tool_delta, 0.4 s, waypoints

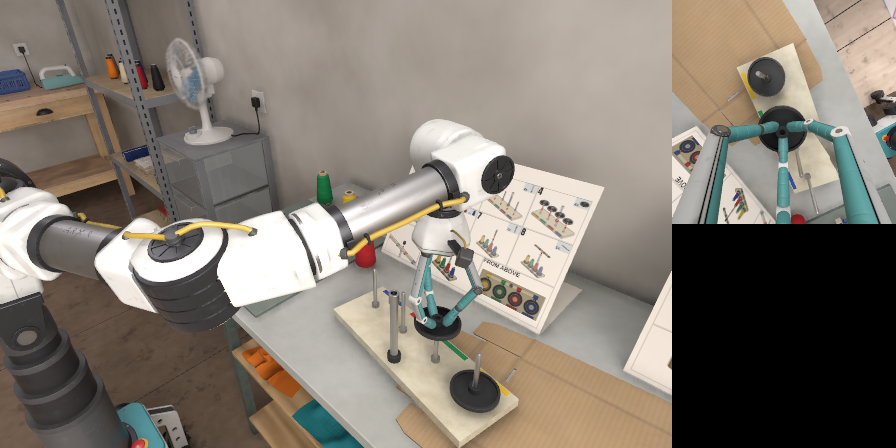R 136 506 541, 0 100 -3, -94 2 34, 13, tips 0 -15 198, 10 5 198, -11 5 198. Base. Camera 630, -3 50 87, 100 6 0

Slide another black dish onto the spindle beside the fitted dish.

R498501550500500500487t500518494i484486492m517487492 B500500500
